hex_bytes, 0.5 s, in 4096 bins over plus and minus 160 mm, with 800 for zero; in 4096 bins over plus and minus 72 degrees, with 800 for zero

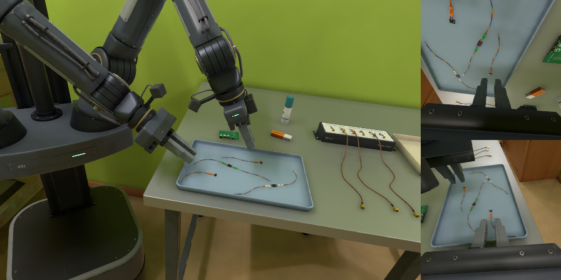R -20 365 518, 81 56 -16, -19 0 -98, 13. L 127 348 571, 47 88 -2, 5 0 100, 13. Camera 416, 4 53 85, 100 -8 0

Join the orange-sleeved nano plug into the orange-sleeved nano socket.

80E7F49FA7F67FC806E1F7EF8049F7805804810E24
